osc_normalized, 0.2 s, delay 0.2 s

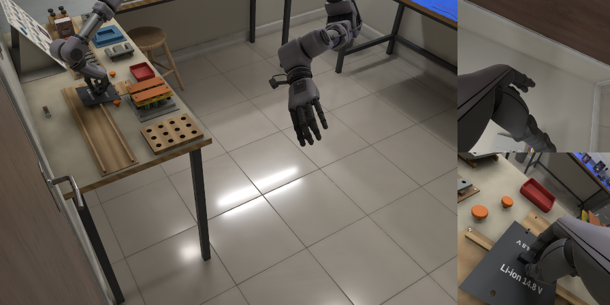R 182 -550 833, 10 -8 -99, -75 65 -13, 8, tips 15 36 124, 21 59 125, 5 59 125, -11 40 65, -27 38 58. L 480 332 1079, 34 53 -78, -92 2 -39, 96, tips 15 12 123, 26 -105 124, 5 -106 125, -16 -106 122, -40 -102 103. Base. Camera 1303 415 1778, -68 -25 -69, -33 94 -2

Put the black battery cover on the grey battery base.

[0.000, 0.001, 0.031, 0.000, 0.000, 0.000, 1.00, 0.000, 0.000, 0.000, 0.000, 0.000, 0.000, 0.000, -0.006, 0.003, 0.000, 0.000, -0.006, 0.000, 0.000, -0.007, 0.000, 0.000, 0.000, 0.000, 0.000, 0.000, -1.00, 0.000, 0.000, 0.000, 0.000, 0.000, 0.000, 0.000, 0.000, 0.000, 0.000, 0.000, 0.000, 0.000, 0.000, 0.000, 0.000, 0.000, 0.000]
